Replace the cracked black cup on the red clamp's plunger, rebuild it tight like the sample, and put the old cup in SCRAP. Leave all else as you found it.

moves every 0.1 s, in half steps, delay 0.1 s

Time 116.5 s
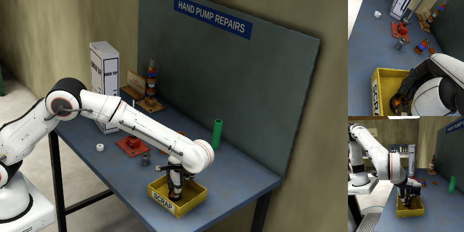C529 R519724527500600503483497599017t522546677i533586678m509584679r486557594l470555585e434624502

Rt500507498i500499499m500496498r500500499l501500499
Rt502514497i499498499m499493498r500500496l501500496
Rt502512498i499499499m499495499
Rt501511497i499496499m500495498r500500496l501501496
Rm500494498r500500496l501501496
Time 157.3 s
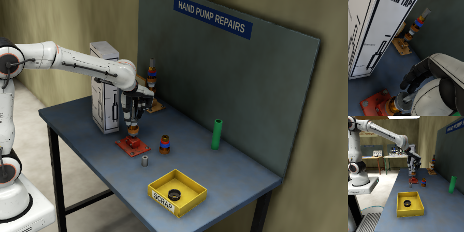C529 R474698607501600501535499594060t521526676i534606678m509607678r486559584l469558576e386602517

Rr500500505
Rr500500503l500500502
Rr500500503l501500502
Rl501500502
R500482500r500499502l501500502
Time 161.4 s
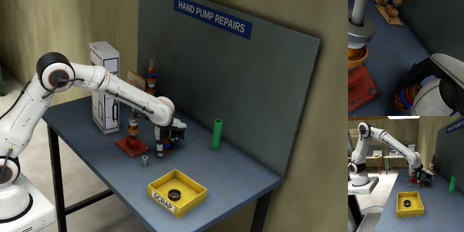C529 R509729600501600500535499594069t521521676i534611678m509611678r486557594l469555585e419616529

Rt501505500i500495500m500495500
hold
Rt500504500i500496500m500495500
Rt500504500i500496500m500495500
Ri500496500m500495500
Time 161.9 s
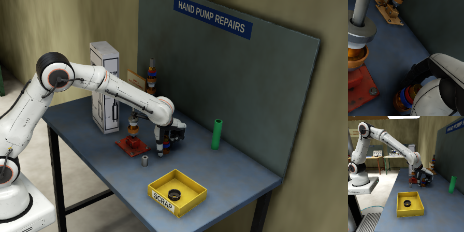C529 R509729600501600500535499594059t522526676i534606678m509606678r486557594l469555585e419616529

Rt500504500i500496500m500495500
Rt500504500i500496500m500495500
Rt500504500i500496500m500495500
Rt500504500i500496500m500495500
Rt500504500i500496500m501500500
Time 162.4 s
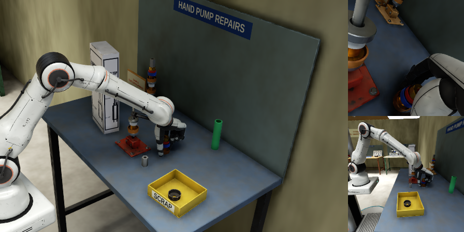C529 R509729600501600500535500594047t522531677i534600678m508598678r486557594l469555585e419616529

Rt500504500i500496500
Rt500505500i500496500m500502500
Rt500505500i500501500
Rt500502500i500499500m500498500
Rt500507498i499496499m500496499r500500497l501500498
R500500500t501513497i499493499m500493498r500500496l501501496
Rt501515496i499492498m500493497r500500496
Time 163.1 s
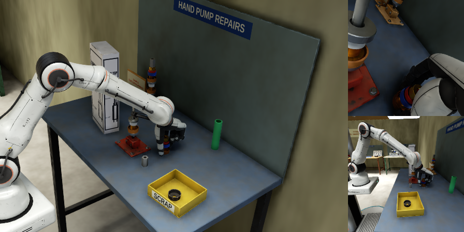C529 R509729600501600500535500594041t522535677i534596678m509597678r486557593l470555584e419616529

Rt501515497m500493498r500500496l501501496
Ri499492498r500500496l501501497
Rt501513498i499493499m500494499r499500496l501501497
Rt500510498i499495499m500496499r499501496l500501497
Rt500511498r500501496l500501497
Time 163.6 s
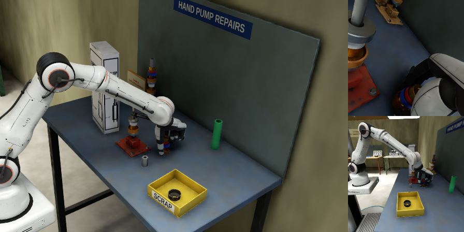C529 R509729600500600500535500594038t522536676i534595678m509596678r486557587l470557578e419616529

R498498499r500501496l500501497
R498488499t501512497m499495498r500501496l500501497
R498476499t500510498m500496499l500501497
R498462499t501511498r499502498
R496454498t501512497i499493498m500495498
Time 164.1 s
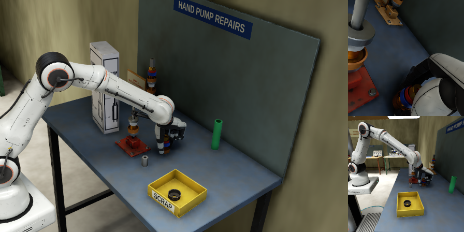C529 R509727600501600500535499594039t522536676i534595678m509596678r486558581l469559573e418615528

R491450500t501514497m500493498r499502499
R487452501t501515497i499492498r500502499
R484454501
R484458501
R484458501
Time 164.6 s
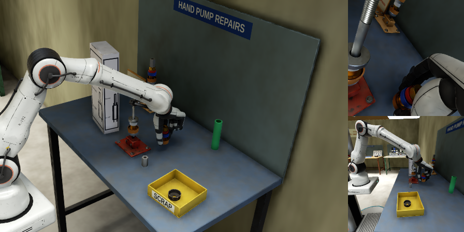C529 R507715601501600501535499594038t521536676i534595678m509596678r486561580l469559572e413612526

R484458501
R481458502
R481458502
R484456501
R484458501
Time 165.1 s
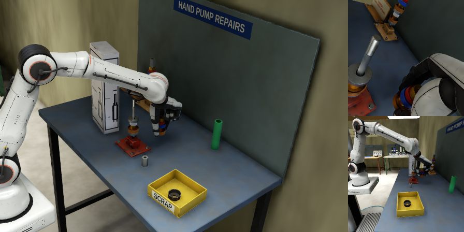C529 R502705602501600501535499594038t521536676i534595678m509596678r486561580l469559572e407608524

R484458501
R482458501
R482456501
R482458501
R484458501
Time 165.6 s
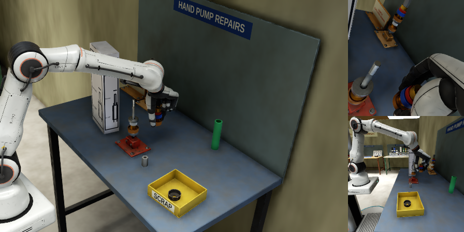C529 R498694602501600500535499594038t521536676i534595678m509596678r486561580l469559572e401606522

R484458501
R482458501
R482456501
R484458501
R484458501
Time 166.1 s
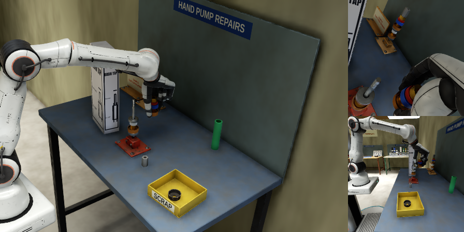C529 R493683603501600501535499594038t521536676i534595678m509596678r486561580l469559572e397604520

R482458501
R482458501
R481458502
R481460502
R479464502
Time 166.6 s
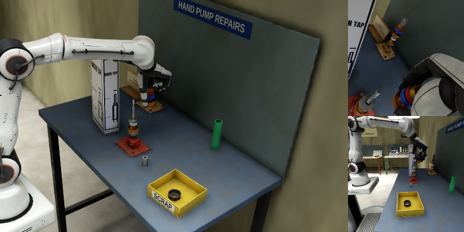C529 R489673604501600501535499594038t521536676i534595678m509596678r486561580l469559572e393603519

R478470501
R475478502
R472486503
R472492503
R473496501
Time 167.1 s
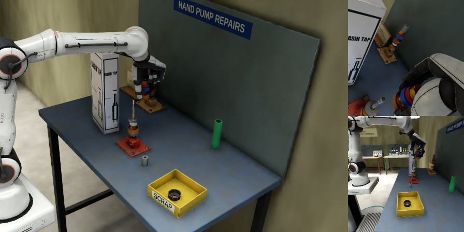C529 R483666605501600501535499594038t521536676i534595678m509596678r486561580l469559572e388602517

R473502501
R472504503
R477506503t502515497
R482506501
R487504501
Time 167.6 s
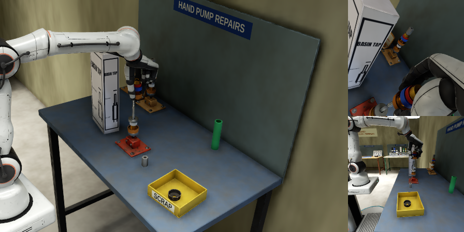C529 R476667606501600500535499594038t522536676i534595678m509596678r486561580l469559572e384601514

R491502500
R496500500
hold
R499498497
hold
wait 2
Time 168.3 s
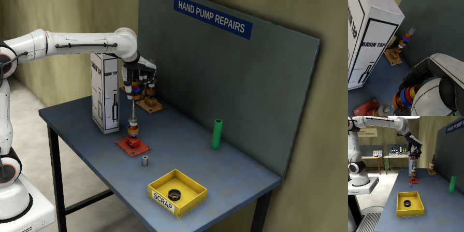C529 R474669607501600500535499594038t522536677i534595678m509596678r486561580l469559572e383601514

R498504499
R498512499
R499516497
R499514497
R499508497
hold
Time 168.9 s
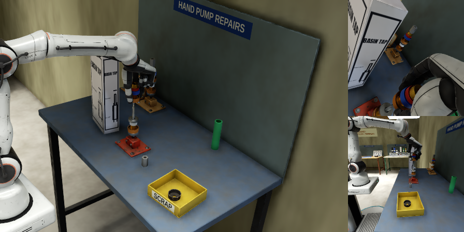C529 R474672607501600500535499594038t522536677i534595678m509596678r486561580l469559572e383601514

hold
hold
R498508499
R498520499
R499526497
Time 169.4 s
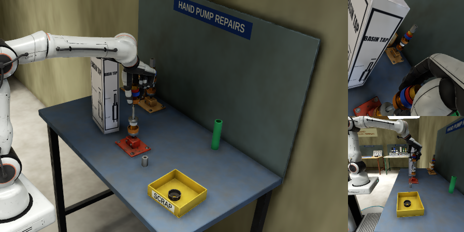C529 R474674607501600500535499594038t522536677i534595678m509596678r486561580l469559572e383601514

R499524497
R499524497
R499526497
R499524497
R499524497
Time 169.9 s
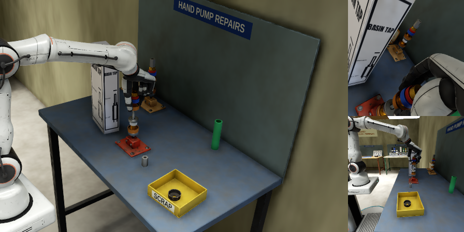C529 R474682607500600500535499594038t522536677i534595678m509596678r486561580l469559572e384601515

R500524500
R498526499
R499524497
R499524497
R499522497
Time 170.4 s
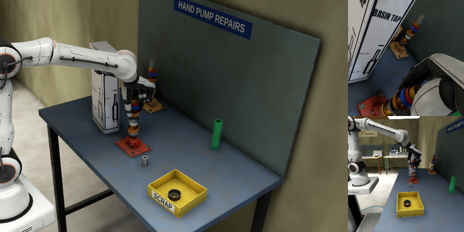C529 R474689607501600500535499594038t522536677i534595678m509596678r486561580l469559572e385601515

R499522497
hold
R498502499
hold
hold
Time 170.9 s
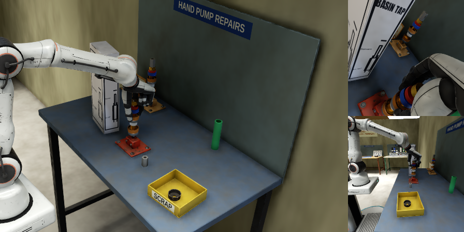C529 R474693607501600501535499594038t522536677i534595678m509596678r486561580l469559572e386602516

R499500497t501511498i499494499m499495498
Rt500504499i500498499m500498499
Rt500499500i500501500m500501500
Rt500499500i500501500
Rt500498500i500502500m500502500
Rt500498500i500502500m500503500
Rt500494500i500506500m500507500r500499502l500499502
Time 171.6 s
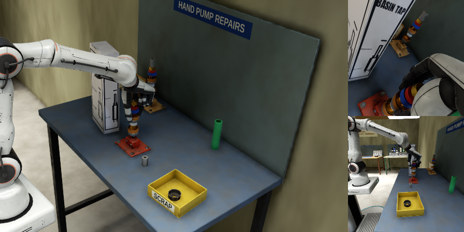C529 R474693607501600501535499594042t522534677i534597678m509598678r486561580l469559572e386602516

Rt500493500i500508500m500508500r500500505
Rr500499506l501497507
Rr500495507l501498505
Ri499501500r500496506l501497505
Rr500498506l501498504
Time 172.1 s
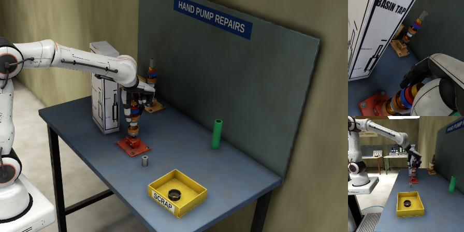C529 R474693607501600500535499594058t522527677i534605678m509606678r486559586l469556578e386602516

R498494499500498500500r500501505l501499504
R498468499500486500500r500500503
R501440498500474500500r500500502l500501502
R501414498500468500500l500501502
R501402498500468500500
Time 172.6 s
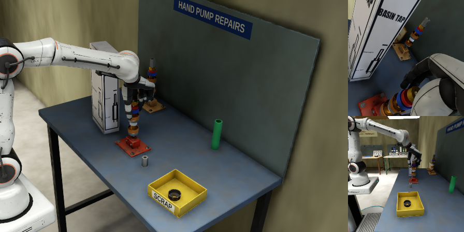C529 R474687607501600500525499597058t522526677i533606678m509606678r486557593l470555583e387602516

R502402496499466502500
R504418491499466502500
R523450469499468502500
R543482443499468502500
R560502426499466502500
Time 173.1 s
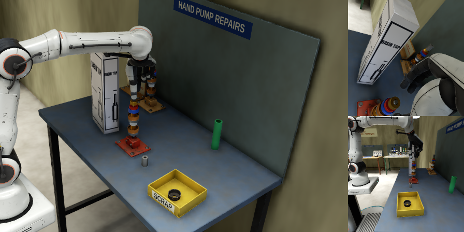C529 R476666604502600500495500600058t522526677i533606678m509607678r486557594l470556585e393603519

R563510423498466504500
R555512433498468504500
R539510448499470502500
R520504470497480501500
R508500488
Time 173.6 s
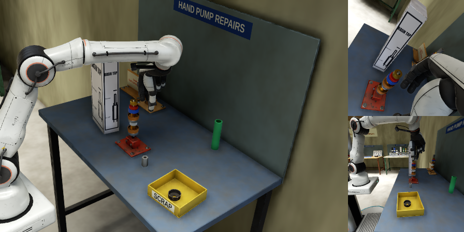C529 R490668587501600501465499594058t522526677i533606678m509607678r486557594l470556585e409609521

hold
hold
Rt500501500i500501500
Rt521508501i501516501m500506502r500500502
Rt558538490i503546495m500529504r499500524l501499509
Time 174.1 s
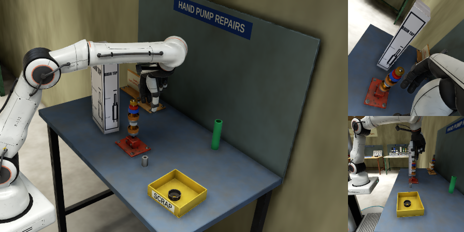C529 R491668585501600500462501593058t522527677i533606678m509607678r486557594l470556585e412610521

Rt573568467i504577476m499577492r494538569l495511542
Rt552590444i503572467m497596470r487612566l482559562
Rt501589435i501545472m497574465r490639523l472610531
Rt482556459i500517486m498535475r495605481l477599500
Rt489521483i500510490m499506495l490550484
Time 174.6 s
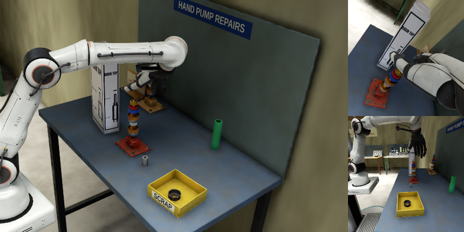C529 R491668585500600500462501593048t595633615i537695647m506710652r474677661l446637646e412610521

Rt498499503i501501499m500487512r501512489l497511492
Rt495488515i502485514m500428531r502468519l499492506
Rt482480522i504472522m501363499r507391517l510446518
Rt469474521i503468523m501365439r510357464l524396489
Rt469481513m501418418r508396422l525403444
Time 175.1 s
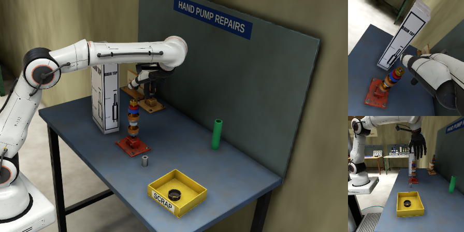C529 R491668585501600499462501593000t574628627i541679660m507603671r480624671l446629648e412610521

Rt479489503i500487507r504463423l525451430
Ri499489505m500498483l508493456
Rt498496500m500501491l500500489
R498502499502498501500i500495502m500502493l500500497
R496522498500484500500r500500499l500500498
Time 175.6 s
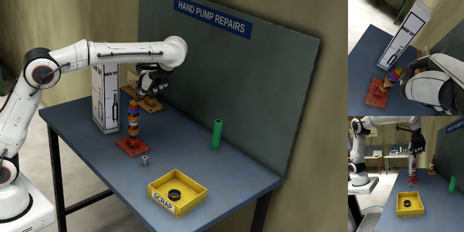C529 R491668585501600500462501592000t547613633i540656672m507556594r486554584l469552580e411610521

R497542497500470500500t500499500
R498550499500464500500t499500500
R497546503500466500500
R485530513498478499500
R476522524
